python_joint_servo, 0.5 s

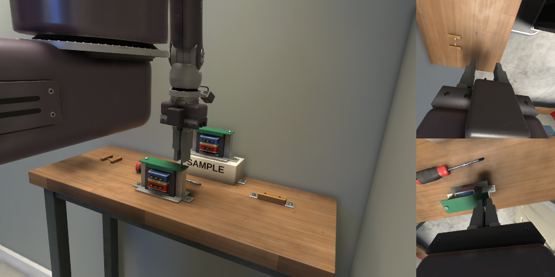R joints -16 33 38 95 -1 15 -162, 396 -95 109, 0 -1 -100, -1 -100 1, 8. L joints 4 23 39 103 -1 15 -93, 381 213 148, -1 0 -100, -100 0 1, 43. Torso joints 851. Base. Camera -141 -394 323, 88 39 -27, 42 -90 7
right.servo_j([-0.277, 0.573, 0.661, 1.658, -0.019, 0.254, -2.834])
right.gripper.move(0.008)
left.servo_j([0.070, 0.399, 0.679, 1.802, -0.022, 0.265, -1.623])
left.gripper.move(0.043)
torso.move(0.851)
base.move(0.000, 0.000, 0.000)

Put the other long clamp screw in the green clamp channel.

right.servo_j([-0.272, 0.582, 0.666, 1.654, -0.022, 0.244, -2.835])
right.gripper.move(0.000)
